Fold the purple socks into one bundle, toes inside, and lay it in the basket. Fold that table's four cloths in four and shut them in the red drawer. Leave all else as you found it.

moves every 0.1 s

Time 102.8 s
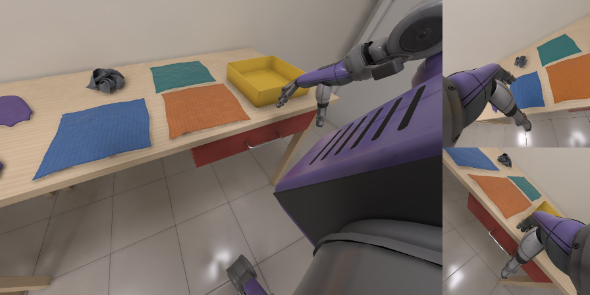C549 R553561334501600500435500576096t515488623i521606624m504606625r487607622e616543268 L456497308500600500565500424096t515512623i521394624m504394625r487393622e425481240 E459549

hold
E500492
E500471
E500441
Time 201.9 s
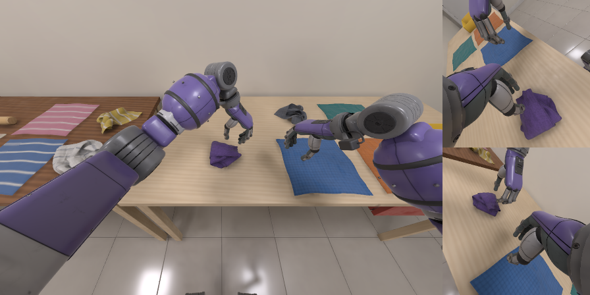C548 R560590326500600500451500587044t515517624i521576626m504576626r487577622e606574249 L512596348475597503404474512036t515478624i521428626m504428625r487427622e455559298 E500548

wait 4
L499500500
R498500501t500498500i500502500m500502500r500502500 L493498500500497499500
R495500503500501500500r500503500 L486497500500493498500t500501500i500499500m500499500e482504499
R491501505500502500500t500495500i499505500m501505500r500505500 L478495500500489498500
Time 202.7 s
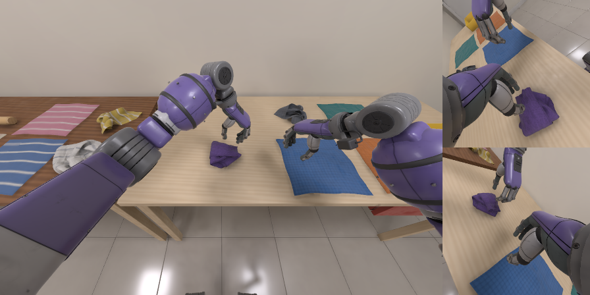C548 R559590327500600500451500587046t515516624i522577626m503577626r487578622e605575250 L510595348475597503403475509036t515479624i521428626m504428625r487427622e451560298 E500548

R488501506500502500500t500498500i499502500m501502500r500502500 L472493500501486497500r500499500
R487501507500502500500t500494500i500506500m500506500r500506500 L470492499501484497500
R486501507500502500500t500498500i500502500m500502500r500502500 L470493498501484497500
R486501506500502500500t500493500i500507500m500506500r500506500 L471494498500484496500
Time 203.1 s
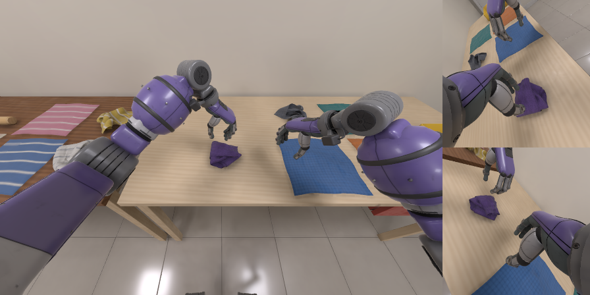C548 R554590330499600500454500589057t515511624i521583626m504583626r487584622e601576254 L497592347480598499403480485037t515479624i521427626m504427625r487426622e438564295 E500548

R485501506500502500500t500498500i500502500m500501500r500501500 L471494498500484496500t500501500i500499500m500499500
R484502507500502500500t500493500i500506500m500506500r500506500 L471494497501485497500
R484502507500502499500t501498500i500502500m500502500r500502500 L471495496501485497500r500499500
R483502507500502499500t501493500i500507500m500507500r500507499 L472495495501484497500
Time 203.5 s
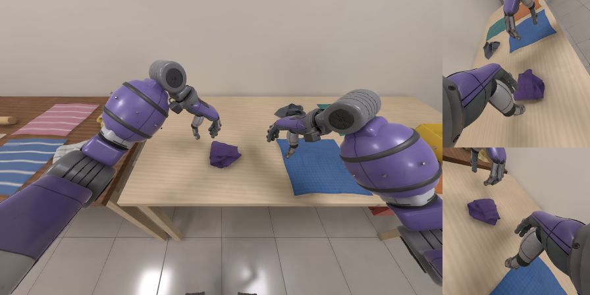C548 R548591333500600500457500590066t514506624i521588626m504587626r487588622e597578259 L486590346485599496407485465039t515480624i521426626m504426626r487426622e426568290 E500548

R483502507500502500500t500498500i500502500m500502500r500502499 L472495495501484497500t500501500
R483502507500502500500t500493500i500506500m500507500r500507500 L473496494500485497500
R482502507500502500500t500497500i500502500m500503500r500503500 L473496493500485497500
R481503508500502500500t500493500i500507499m500508499r500507500 L474497493501484497500
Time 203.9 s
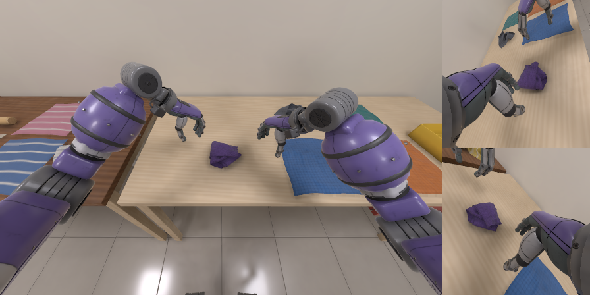C548 R539592336500600500460501592080t515499624i521594626m504594626r487595622e591580264 L473588344492600494419490442039t515481624i521426626m504426626r487425622e416571283 E500548

R480503508501503500500t500497500i500503499m500503499r500503500 L473497492501484498500
R477503508501503500500t500494500i500506500m500506500r500506500 L473497491501485499500
R475503509500503500500t500498500i500502500m500502500r500502500 L473497490502484499500
R473504509500503500500t500496499i500503500m500504500r500504500 L472498489502484499500
